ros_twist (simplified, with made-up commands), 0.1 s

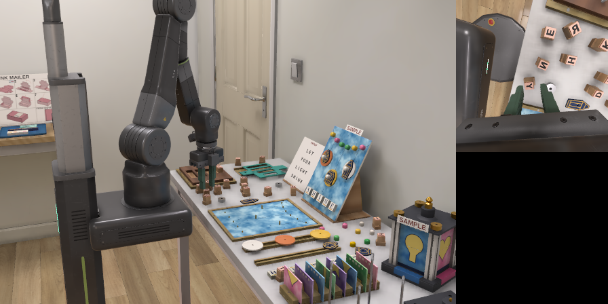R 272 51 69, 0 1 -100, 93 35 0, 30. Base. Camera -217 -1478 653, 33 90 -28, 94 -35 -1

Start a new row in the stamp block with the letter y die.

twist: {linear: {x: 0.003, y: -0.005, z: -0.030}, angular: {x: 0.00, y: 0.00, z: 0.00}}
gripper: {position: 0.030}
cmd_vel: {linear: {x: 0.000, y: 0.000}, angular: {z: 0.00}}
